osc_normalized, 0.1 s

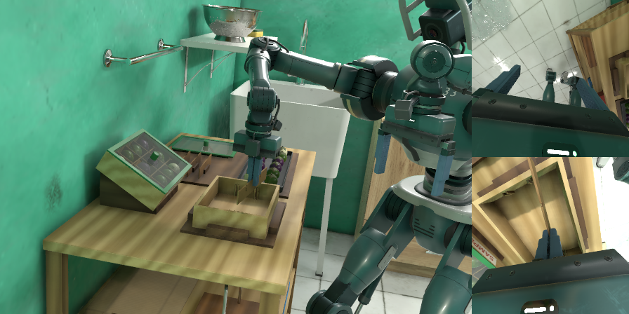R 441 -227 864, -1 0 -100, -51 86 0, 2. L 476 223 1030, 0 0 -100, 0 -100 0, 110. Base. Camera 1286 724 1318, -61 -74 -30, -79 61 9

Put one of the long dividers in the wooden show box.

[0.007, 0.004, -0.008, 0.000, 0.000, 0.000, 1.00, 0.000, 0.000, 0.000, 0.000, 0.000, 0.000, -1.00, 0.000, 0.000, 0.000]
